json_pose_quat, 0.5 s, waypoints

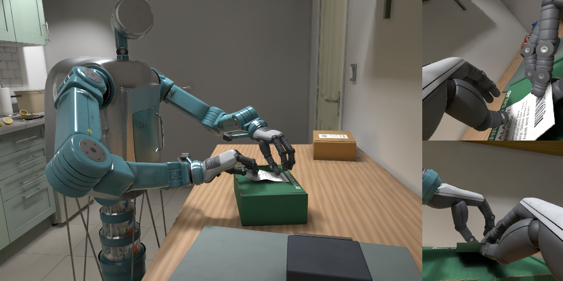R 497 -155 961, 73 53 -43, 64 -33 69, 0, tips 15 38 124, 21 48 125, 4 53 124. L 577 -142 963, 34 -41 -85, -54 65 -53, 26, tips 15 -26 125, 21 -67 125, 4 -67 125. Base. Camera 561 -1006 1230, -20 96 -21, 98 19 -4
{"right": {"position": [0.497, -0.155, 0.961], "rotation": [0.063, 0.618, 0.575, 0.531], "gripper": 0.000, "thumb": [0.015, 0.038, 0.124], "index": [0.021, 0.048, 0.125], "middle": [0.004, 0.053, 0.124]}, "left": {"position": [0.577, -0.142, 0.963], "rotation": [0.094, -0.327, 0.904, -0.258], "gripper": 0.026, "thumb": [0.015, -0.026, 0.125], "index": [0.021, -0.067, 0.125], "middle": [0.004, -0.067, 0.125]}, "base": [0.000, 0.000, 0.000]}

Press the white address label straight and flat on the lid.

{"right": {"thumb": [0.017, 0.042, 0.123], "index": [0.021, 0.047, 0.124]}, "left": {"position": [0.576, -0.142, 0.949], "thumb": [0.015, -0.026, 0.124]}}
